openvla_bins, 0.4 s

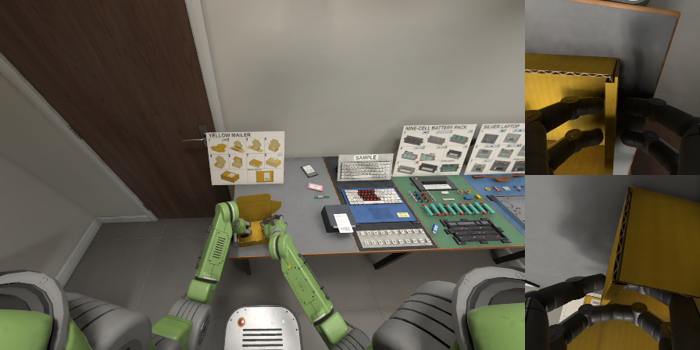R 44 221 837, -8 -9 99, -94 33 -5, 4, tips 16 -12 132, 18 8 129, -18 5 130, -18 -5 130. L -111 278 829, 6 56 82, -99 16 -3, 17, tips 18 17 130, 18 -16 130, -18 -17 130, -18 17 130. Base. Camera 814, 0 -66 -75

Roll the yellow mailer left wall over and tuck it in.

128 128 128 128 128 128 0 128 128 127 127 128 128 128 128 128 128 128 128 127 117 124 177 110 140 38 128 128 128 128 128 128 128 128 128 128 128 128 128 128 128
